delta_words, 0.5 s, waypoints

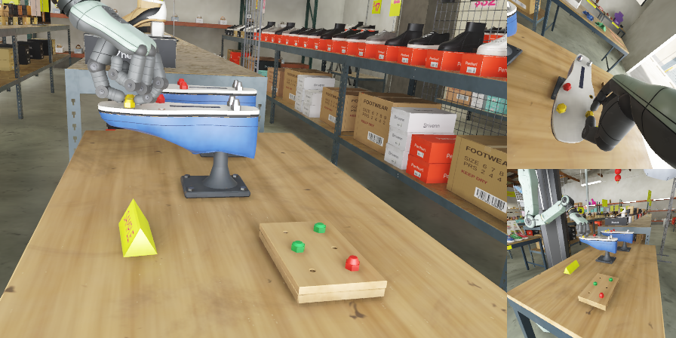R -199 135 772, -1 100 -1, 99 1 -12, 6, tips 23 38 128, 24 73 131, 8 54 77, -14 51 68. Base. Camera 297, 2 29 96, 100 -6 0

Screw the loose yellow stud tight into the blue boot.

R right 2 away 1 ccw 32 open 3t500498500i500503499m500499510r500498509 B500500500
